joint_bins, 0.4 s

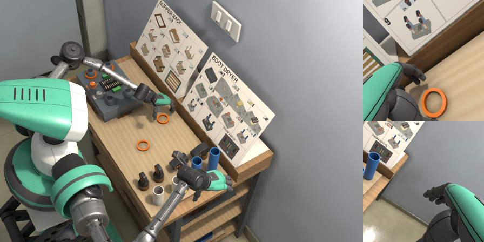R joints 57 106 -21 115 100 -74 20, 431 -412 1104, 0 0 -100, 100 0 0, 96, tips 15 -12 123, 21 106 124, 4 106 125, -13 107 122, -28 104 102. L joints 108 43 -117 98 55 -51 74, 602 160 817, 0 0 -100, -100 0 0, 76, tips 15 -1 124, 23 -92 125, 7 -93 125, -10 -40 66, -22 -39 59. Torso joints 201. Base. Camera -104 -943 2378, 38 51 -77, 84 -54 5

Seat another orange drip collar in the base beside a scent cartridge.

128 128 128 128 128 128 128 255 128 128 128 128 128 128 128 128 128 128 128 128 128 128 128 124 129 127 128 120 130 133 189 128 125 128 128 131 128 128 132 128 128 128 128 128 128 128 128 128 128 128
